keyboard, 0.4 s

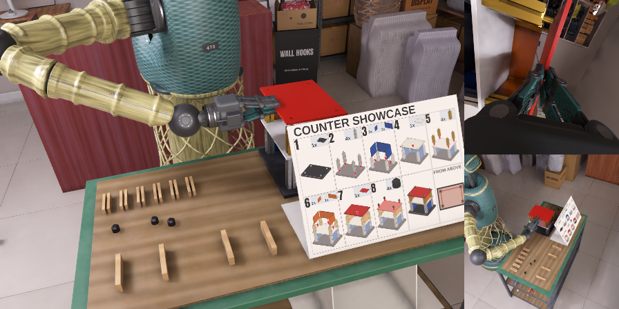R 67 476 926, 97 0 23, 0 -100 0, 6. Camera 1491, -4 56 83, 100 8 0

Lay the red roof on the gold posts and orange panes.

> f8 x6
